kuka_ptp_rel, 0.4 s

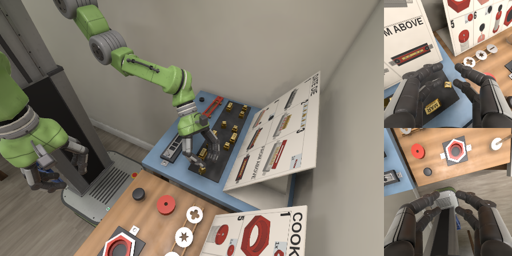R joints 4 -36 77 73 122 148 -139, 425 -211 192, 4 3 -100, -24 -97 -4, 30, tips 18 -23 147, 18 22 146, -18 22 146, -18 -23 147. L joints -9 8 21 64 37 -61 76, 670 28 92, 59 -38 -71, -54 -84 0, 22, tips 18 20 146, 18 -18 146, -18 -19 146, -18 19 146. Torso joints 839. Base. Camera 766 -280 566, -30 63 -72, 90 45 2

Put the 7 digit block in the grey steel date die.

R: PTP_REL {A1 0.00, A2 -0.08, A3 0.02, A4 0.07, A5 -0.01, A6 0.00, A7 0.00}
R: GRIP(29.9)
L: PTP_REL {A1 -0.09, A2 0.42, A3 -0.73, A4 -0.94, A5 -0.52, A6 1.50, A7 -0.26}
L: GRIP(24.7)
L: SET_thumb({thumb_x 0.0, thumb_y 1.3, thumb_z 1.0})
L: SET_index({index_x 0.0, index_y -3.6, index_z 1.1})
L: SET_middle({middle_x 0.0, middle_y -2.4, middle_z 1.1})
L: SET_ring({ring_x 0.0, ring_y 2.4, ring_z 1.1})
